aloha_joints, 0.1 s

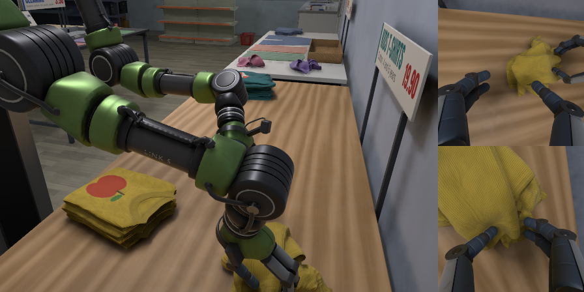R joints -1 41 34 15 -92 9, 698 -170 44, 37 10 -92, 90 -26 34, 43, tips 0 -31 145, 12 29 146, -12 29 146. L joints -10 13 80 55 -69 67, 642 13 112, 52 -26 -81, -23 -96 17, 70, tips 0 44 146, 12 -42 146, -12 -44 146. Torso joints 717. Base. Camera 726 -567 504, -25 86 -45, 96 29 0
[-0.173, 0.228, 1.396, 0.961, -1.196, 1.162, 0.55, 0.000, 0.044, 0.146, 0.012, -0.042, 0.146, -0.012, -0.044, 0.146, -0.015, 0.716, 0.593, 0.256, -1.610, 0.165, 0.34, 0.000, -0.031, 0.145, 0.012, 0.029, 0.146, -0.012, 0.029, 0.146, 0.717, 0.000, 0.000, 0.000]

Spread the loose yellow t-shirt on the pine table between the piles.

[-0.174, 0.227, 1.396, 0.961, -1.196, 1.162, 0.56, 0.000, 0.044, 0.146, 0.012, -0.043, 0.146, -0.012, -0.044, 0.146, -0.014, 0.724, 0.581, 0.256, -1.605, 0.162, 0.36, 0.000, -0.033, 0.145, 0.012, 0.030, 0.146, -0.012, 0.030, 0.146, 0.717, 0.000, 0.000, 0.000]
